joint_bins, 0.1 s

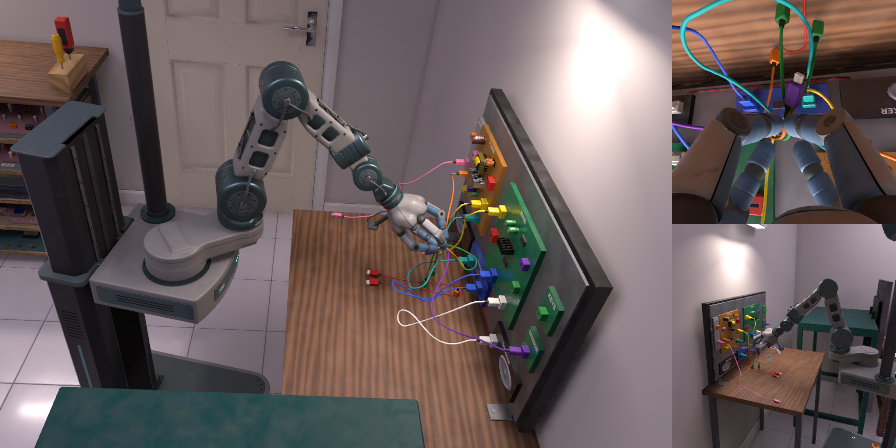R joints -42 20 12 130 17 -10 -27, 661 204 168, 76 0 -65, 46 70 54, 21, tips 0 -14 159, 13 0 159, 0 26 158, -25 0 157. Torso joints 580. Base. Camera 528 -918 1068, -9 78 -62, 98 18 9

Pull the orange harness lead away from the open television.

127 128 126 130 128 129 128 10 128 128 128 128 128 128 128 128 128 128 128 128 128 128 128 128
